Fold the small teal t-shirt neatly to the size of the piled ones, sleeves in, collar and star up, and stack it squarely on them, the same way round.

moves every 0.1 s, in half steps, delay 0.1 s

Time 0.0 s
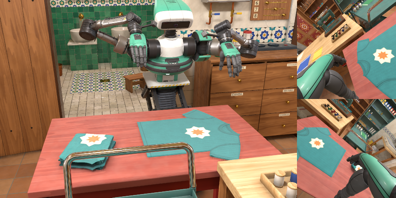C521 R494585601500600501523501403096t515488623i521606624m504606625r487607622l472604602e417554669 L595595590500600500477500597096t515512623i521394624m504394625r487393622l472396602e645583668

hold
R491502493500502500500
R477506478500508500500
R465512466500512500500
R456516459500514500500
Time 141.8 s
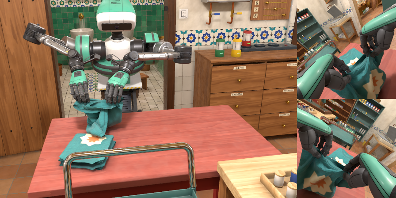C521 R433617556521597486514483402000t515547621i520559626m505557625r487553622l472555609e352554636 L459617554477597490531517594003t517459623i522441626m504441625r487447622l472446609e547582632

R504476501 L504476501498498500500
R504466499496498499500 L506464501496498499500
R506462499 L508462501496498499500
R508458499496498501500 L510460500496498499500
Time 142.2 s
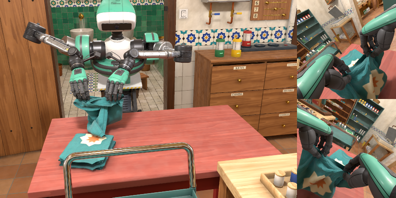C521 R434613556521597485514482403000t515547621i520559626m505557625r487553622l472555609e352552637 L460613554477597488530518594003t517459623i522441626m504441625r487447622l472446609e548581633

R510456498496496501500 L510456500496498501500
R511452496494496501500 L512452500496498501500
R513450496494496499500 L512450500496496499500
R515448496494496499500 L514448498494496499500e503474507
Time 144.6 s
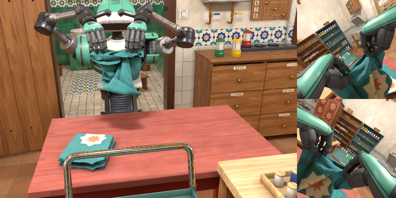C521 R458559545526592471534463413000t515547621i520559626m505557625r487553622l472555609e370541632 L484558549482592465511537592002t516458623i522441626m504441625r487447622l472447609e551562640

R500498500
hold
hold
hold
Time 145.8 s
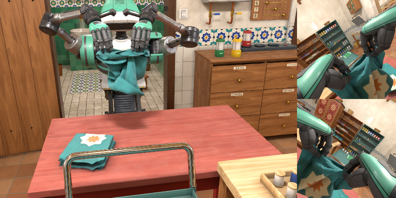C521 R465559547526592471534463414000t515547621i520559626m505557625r487553622l472555609e378541633 L492558550483592465511537592002t516458623i522441626m504441625r487447622l472447609e559562642

Li498520492 B495551500
B494556501
B494559501
Lt503475488r500502500 B493562500
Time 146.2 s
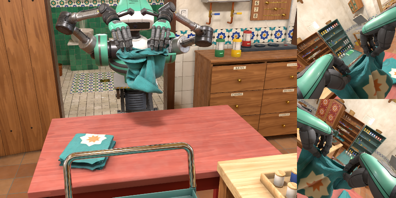C521 R489559553526592471534463414000t515547621i520559626m505557625r487553622l472555609e405541640 L515558556483592465511537592002t515458623i520441626m504441625r487447622l472447609e586562649

B493563500
B493563500
B494562501
B494560501
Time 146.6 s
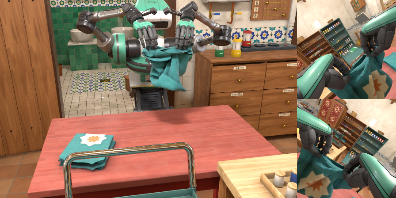C521 R515558559526592471534463414000t515547621i520559626m505557625r487553622l472555609e430541646 L541558563482592465511537592002t515458623i520441626m504441625r487448622l472447609e611562655

B494556500
B495551500
B495545500
B496539501
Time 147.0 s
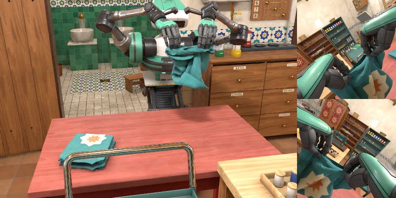C521 R538558564526592471535463414000t515547621i520559626m505557625r487553622l472555609e452541651 L564558568482592465511537592002t515458623i520441626m504441625r487448622l472447609e633562660

R496500499 B497531500
B498523500
B498514500
B499506500
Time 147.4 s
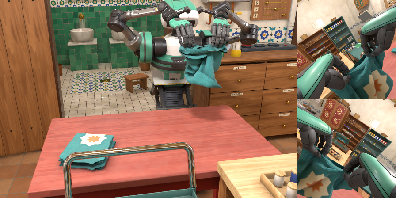C521 R550559567526592471535463414000t515547621i520559626m505557625r487553622l472555609e462541653 L576558571482592465510537592002t515458623i520441626m504441625r487448622l472447609e643562663

hold
hold
hold
hold
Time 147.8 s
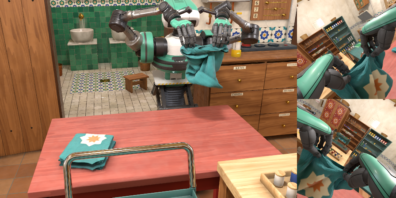C521 R549559567526592471534463414000t515547621i520559626m505557625r487553622l472555609e462541654 L576558571483592465511537592002t515458623i520441626m504441625r487448622l472447609e643562663

hold
hold
hold
hold
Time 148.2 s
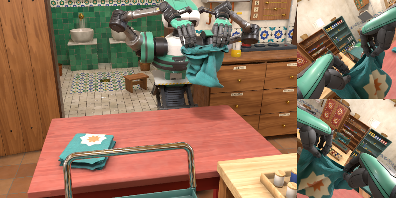C521 R550559567526592471535463414000t515547621i520559626m505557625r487553622l472555609e462541654 L576558571483592465511537592002t515458623i520441626m504441625r487448622l472447609e643562663

hold
hold
hold
hold
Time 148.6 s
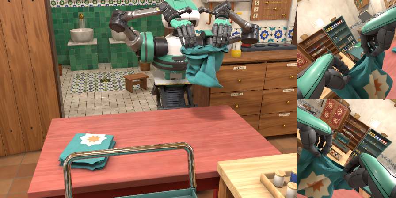C521 R550559567526592471535463414000t515547621i520559626m505557625r487553622l472555609e462541654 L576558571483592465511537592002t515458623i520441626m504441625r487448622l472447609e643562663

hold
hold
hold
hold
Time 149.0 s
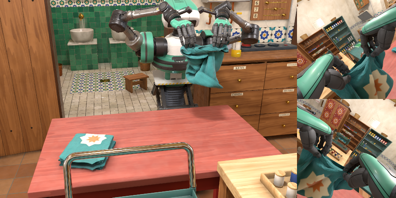C521 R550559567526592471535463414000t515547621i520559626m505557625r487553622l472555609e462541654 L576558571483592465511537592002t515458623i520441626m504441625r487448622l472447609e643562663

hold
hold
hold
hold
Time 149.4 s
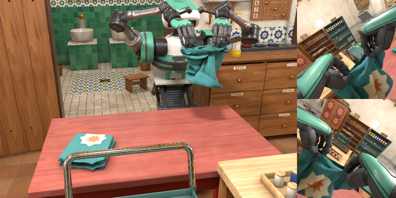C521 R550559567526592471535463414000t515547621i520559626m505557625r487553622l472555609e462541654 L576558571483592465511537592002t515458623i520441626m504441625r487448622l472447609e643562663

R497510504502502500500 L497510504502500500500
R493522507504504501500 L493522505504502501500
R490530511506504501500 L491530507506504501500
R488532510506504501500 L491532507506504501500
R488534510506504501500 L491534507506504501500
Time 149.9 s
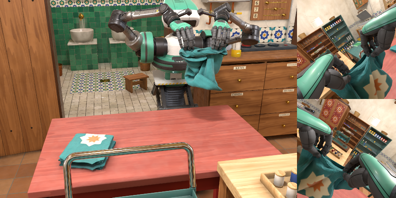C521 R548563569525593473533466412000t515547621i520559626m505557625r487553622l472555609e460541654 L575563572482593468512534593002t515458623i520441626m504441625r487448622l472447609e644564662

R488536510506504501500 L489536504506504501500
R490540511506504501500 L489540504506506501500
R489542508506506501500 L487542506506506501500
R489544508506506501500 L489544504506506501500m500509496
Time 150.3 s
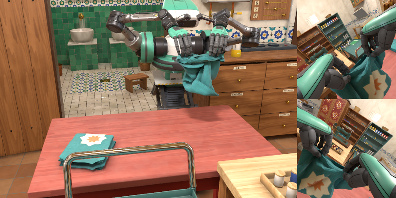C521 R546571571524594476530470410000t515547621i520559626m505557625r487553622l472555609e458542655 L573571573480594473515530594002t515458623i520441626m504441625r487448622l472447609e645568662

R488546510508506501500 L489546504506506501500e504514499
R488548510508504499500 L490550502508506499500e502512498
R487550508508506499500 L488550502508504499500
R487554506508506501500 L488552502508504501500
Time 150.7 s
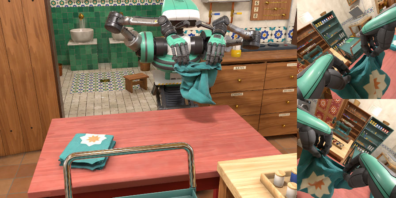C521 R544581573523595480527474407000t515547621i520559626m505557625r487553622l472555609e455544655 L570581574479595479519525595002t515458623i520441626m503441625r487448622l472447609e645571661

R487554504508506501500 L488552500508506501500t503474487m501509496
R489554504508504501500 L490554500508506499500
R489556504510504500500e491520491 L488554498508504499500
R488556502510504500500 L488554498508504501500
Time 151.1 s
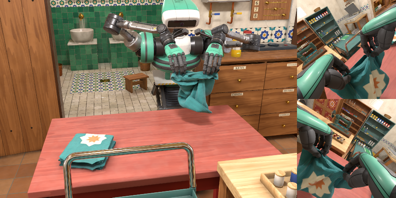C521 R541592574522596484523479405000t515547621i520559626m505557625r487553622l472555609e454545654 L568591574478596484522521595002t515458623i520441626m503441625r487448622l472447609e645574660

R488558500510504500500 L488556498510504502500e495516493
R490556500508504501500 L488558498510504500500
R490556500508504501500 L490556496508502499500
R490556500508502499500 L490558496508502499500
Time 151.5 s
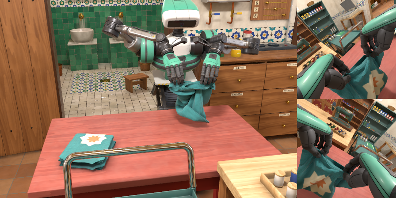C521 R539604575522597491520486403000t515547621i520559626m505557625r487553622l472555609e454549652 L565603574478597491525514596002t515458623i520441626m503442625r487448622l472447609e644578658

R490556498508502499500l500499500 L492558497510502500500
R490556496508502499500 L490556496510502500500
R492556497508502499500 L490554496508500499500
R493556495510500500500 L493554495508500499500e489516492
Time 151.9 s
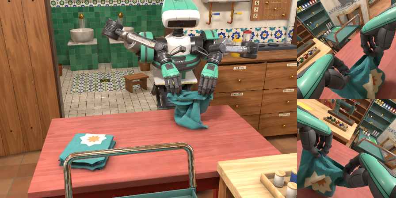C521 R537617575522597497519493402000t515547621i520559626m505557625r487553622l472554609e454553649 L563617574478598499526507596002t516458623i520441626m503442625r487448622l472447609e641584656

R493554491510500502500 L495554491508500499500i500520492e487514492
R497552483510500500500 L496552485510500502500e483516489
R497550477508500499500 L497552479510500502500
R500550474508500499500 L500550474508500499500
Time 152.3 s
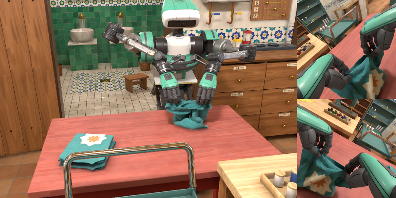C521 R536627573522597503519499402000t515547621i520559626m505557625r487553622l472554609e455556646 L562626572478597504526501596002t516458623i520441626m503442625r487448622l472447609e639586654

R500546472508500499500 L501546470508500499500
R500544472 L501542470
R500540472504500501500 L500540472504500501500
R500536472 L500536474
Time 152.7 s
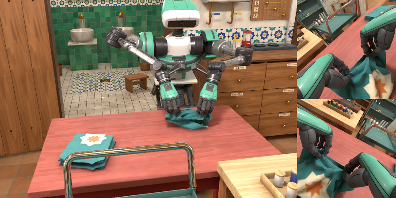C521 R536637567523597509519504402000t515547621i520559626m505557625r487553622l472554609e459562641 L562637566478597510527496596002t516458623i520441626m503442625r487448622l472447609e633591651

R500532474 L500534474
R500530474496500499500 L500530476496500499500
R500526476 L500526476
R498524475494502501500 L500524476494498499500
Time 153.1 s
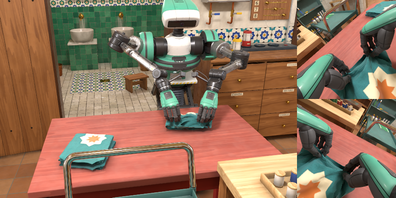C521 R536645561522597509519504402000t515547621i520559626m505557625r487553622l472554609e464567637 L562645560478597510527496596002t516458623i520441626m503442625r487448622l472447609e626595649

R498520475e507524491 L500522476
R499520478494500501500e504530490 L499520478494500499500
R499516480e503528492 L499516480
R500512488496500499500e501518496 L500512488496500499500
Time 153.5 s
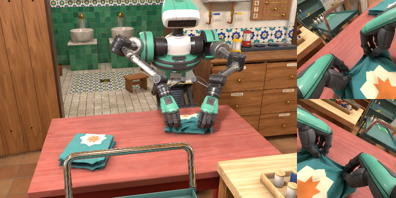C521 R535649557522597506519502402000t515547621i520559626m505557625r487553622l472554609e465571636 L562649556478597507526498596002t516458623i520441626m503442625r487448622l472447609e623597648

hold
hold
hold
R500498500
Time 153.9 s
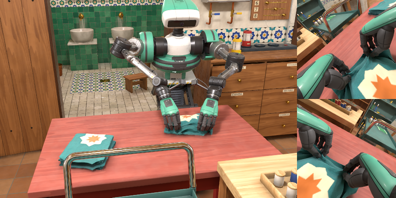C521 R535651555522597504519500402000t515547621i520559626m505557625r487553622l472554609e465573635 L562650554479598506526500596002t516458623i520441626m503442625r487448622l472447609e621598648

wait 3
L500500500t503474487
R500500498t503516492i500484494m500494497r500501500l500501500 L500500498t502478490i500517493m501508497r500500499l500499500
Rt501503499i501491497m500498499r500504500l500505500 Lt501491497i500509497m501503499r500496500l500495500
R500502498t500491502i501498499m499501500r500507500 L500502498t499504501i500502499m501500500r500493500l500495500
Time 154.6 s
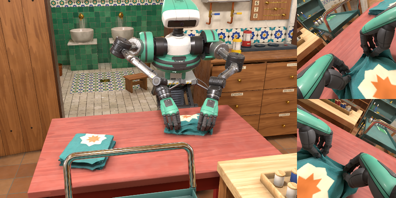C521 R535651555522597504518500402000t516547621i520559626m504557625r487553622l472554609e465573635 L562650554479598506526500596002t516459623i521441626m504442625r487448622l472446609e621598648

Rt499485503i501503499m500505500r500508500l500507500 L500502498t499510501i500496499m500496500r501492500l500493500
R500500498t499487503i500501500m500503500r500504500 Lt499507501i500499499m500499500r500496500
R498500498t499486501i500507500m500507500r500507500l500507500 L500500498t499511501i501493500m500494500r500493500l500493500
R500500498t500495500i500503500m500502500r500503500 L500500498t500504500i500498500m500498500r500497500l500496500
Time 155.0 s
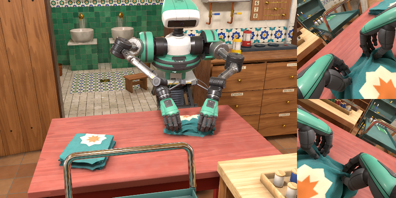C521 R535651554522597504518500402013t515533624i521561625m504561625r487561622l472562609e466574635 L562651553479598506526500596013t515467624i521440625m504439625r488440622l472439609e620598648

R500500498t500494500i500507500m500506500r500507500l501508500e496512499 L498498498t500507500i500493500m500493500r500492500l500492500
R500498498t500499500i500503500m500502500r500503500l501504500e496510499 L498498498t500501500i500498500m500498500r500498500l500497500
Rt500494500i500507500m500507500r500507500l500507500 Lt500506500i500493500m500494500r500493500l500493500
R500498498t500498500i500502500m500502500r500502500l500502500 L500498498t500502500i500498500m500498500r500498500l500498500
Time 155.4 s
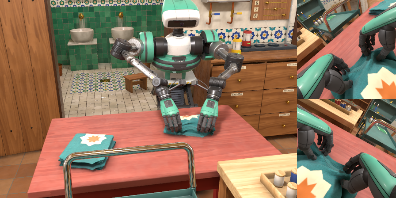C521 R535651554522597504519500402025t515527624i521567625m504566625r487567622l473569609e465575635 L562651553479598506526500596024t515473624i521434625m504434625r487434622l472432609e620598647

R500498498t500493500i500507500m500507500r500507500l500507500 L500498498t500507500i500493500m500493500r500493500l500493500
Rt500497500i500502500m500503500r500502500l500502500 Lt500502500i500499500m500498500r500498500l500498500
R500500498t500493500i500507500m500507500r500507500l500507500 L498500498t500507500i500494500m500494500r500494500l500493500
R500498498t500498500i500502500m500502500r500502500l500502500 L500498498t500502500i500498500m500499500r500498500l501498500
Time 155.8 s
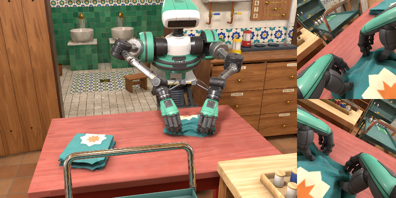C521 R535651553522597504519500402036t515522624i521572625m504572625r487573622l473575610e465575635 L562651552479598506526500596034t515477624i521429625m504428625r487428622l472426609e619598647

R498488500t500494500i500506500m500506500r500506500l500506500 L502488498t500507500i500493500m500493500r500493500l501493500
R494476501500502502500t500498500i500502500m500502500r500502500l500502500 L506476501500498498500t500502500i500498500m500498500r500499500l500499500
R494470501t501495500i500505500m500505500r500505500l500504499 L506468501t500506500i500494500m500494500r500495500l500495500
R491470503499504504500t501498500i500502500m500502500r500502500 L508468501498496498500t500502500i500499500m500499500r500499500l500499500
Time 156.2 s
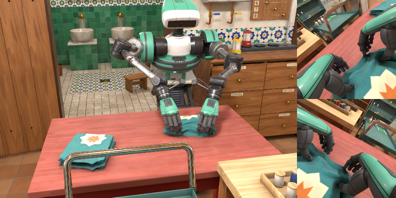C521 R535649553522597504518500402046t514517624i521577625m504578625r487578622l472580610e465574635 L562649552479598506526500597044t515482624i521423625m504423626r487423622l473421610e619597647

R483470503499506506500t500496500i500503500m500503500r500503500l500503500 L516470504499494496500t500504500i500496500m500496500r500496500l500496500e518476503
R474468508499508508500 L527470506497492491500t500502500i500499500m500499500r500498500l500498500
R468468509498508510500i500502500r500502500l500502500 L533468507498490490500t500503500i500497500m500497500r500497500l500497500
R468470511500510510500t500498500i500502500m500502500e482482513 L533468509500490490500
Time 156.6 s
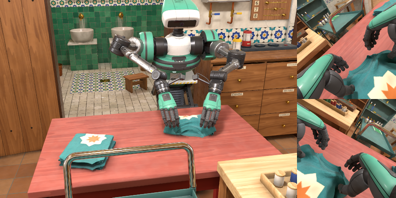C521 R531642554518598502513500401053t515513624i521581625m504581625r487581622l472584609e462568638 L567641552483599503521500598052t515486624i521420625m504420626r487420622l472417610e624591648

R466470511500510510500m500501500 L533468509499490492500t500502500i500498500r500498500
R466468509498510510500m500502500r500502500l500501500 L535470508499490492500t500502500i500498500m500498500r500498500l500499500
R468468511498510510500t500499500m500501500 L533470507500492490500
R470470510501508508500 L531470507500492490500
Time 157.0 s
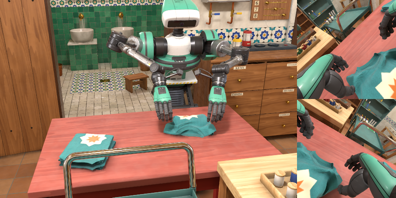C521 R523635556510599500506499400056t515511624i521582625m504583625r487583622l472585609e459564641 L574635554489599501514500599056t515489624i521417625m504418626r487417622l472415610e629587649

R481482505501504506500 L517480507
R491494503 L508492501
hold
hold
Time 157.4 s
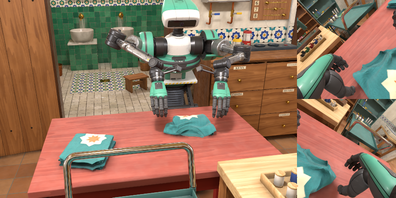C521 R520632557507600500503500400057t515511624i521582625m504583625r487584622l472585609e458563642 L577632554493600501511500599057t515489624i521417625m504417626r487417622l472415610e630586650

R494486501500498502500t500499500i500502500m500501500r500501500l500501500
R485472504500496502500t500497500i500503500m500502500r500502500l500502500
R477460505499492504500m500503500l500502500
R471456504499490506500i500502500r501502500l500502500
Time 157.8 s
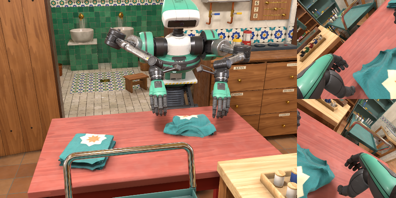C521 R518629557506600500505500400060t515509624i521584625m504584625r487585622l472587609e456562644 L577632554493600501511500599057t515489624i521417625m504417626r487417622l472415610e630586650

R469452503499490506500t500498500i500502500m500502500r501503500l501502500
R469452503499492506500t500498500i500502500m500502500
R475458504499492504500t500497500i500502500m500502500r500502500
R479466505499494504500t500498500l500501500
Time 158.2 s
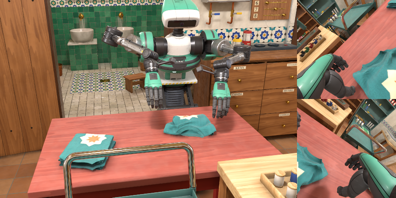C521 R511619558502600500512500401065t515507624i521587625m504587625r488588622l473589609e452559647 L577632554493600501511500599057t515489624i521417625m504417626r487417622l472415610e630586650

R488482502
R496492501
hold
hold
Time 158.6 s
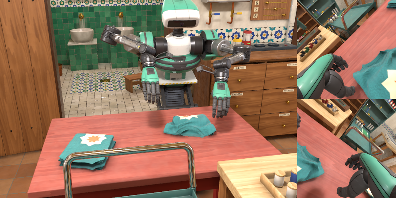C521 R509616558500600500514500401067t515506624i521588625m504588625r488588622l473590609e451559648 L577632554493600501511500599057t515489624i521417625m504417626r487417622l472415610e630586650

hold
R498498500
R492496501500502500500
R486490502500506498500
R477486505503510496500
R469480507503512494500e487486518
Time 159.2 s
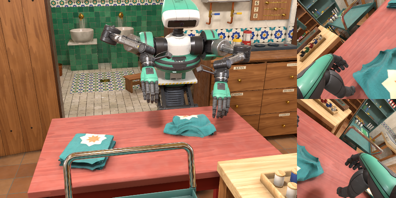C521 R507615558501600500511500401067t515506624i521588625m504588625r488588622l473590609e449558649 L577632554493600501511500599057t515489624i521417625m504417626r487417622l472415610e630586650

R462476508501516492500e482484524
R456472511502520488500e477484529
R449470514502522486500e475484533
R445468518502524484500e472484538 L500500502
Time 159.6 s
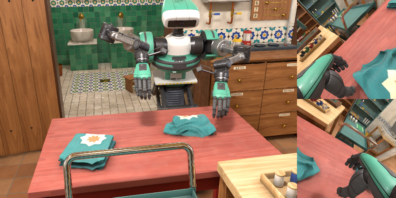C521 R499610560508600501499501400067t515506624i521588625m504588625r488588622l473590609e445555655 L577632554493600501511500599057t515489624i521417625m504417626r487417622l472415610e630586650

R442466521505528483500e471486542
R439468525505530479500e469488546
R439468529506532475500e466492549
R442470534507534471500e465496553
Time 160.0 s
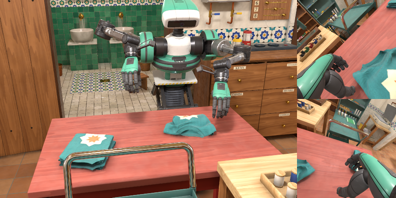C521 R489604564520598501482504402067t515506624i521588625m504588625r488588622l473590609e440553662 L577632554493600501511500599057t515489624i521417625m504417626r487417622l472415610e630586650

R443474540509534469500e465504555
R451476541509534465500e463512555
R459478542510532459500e463516555
R469484546513530455500e465522553
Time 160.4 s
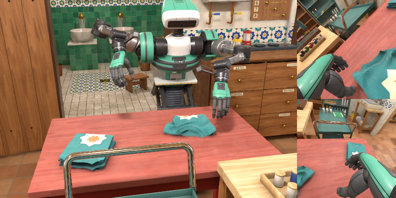C521 R478598573545589497458518411067t515506624i521588625m504588625r488588622l473590609e430555677 L577632554493600501511500599057t515489624i521417625m504417626r487417622l472415610e630586650

R477490545513528455500e466534549
R478496539510524459500e467546543
R470506526503516468500e468558538
R456522507495506483500e472572524
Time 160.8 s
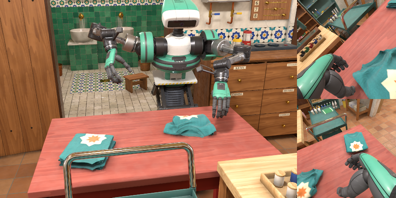C521 R474595580567574492451536421067t515506624i521588625m504588625r488588622l473590609e425561685 L577632555493600501511500599057t515489624i521417625m504417626r487417622l472415610e630586650

R455540491486496498500e476588510
R467552479481490507500e485596492
R492558470482484511500e495596479 Le498498500
R517562468486482512500e505588466
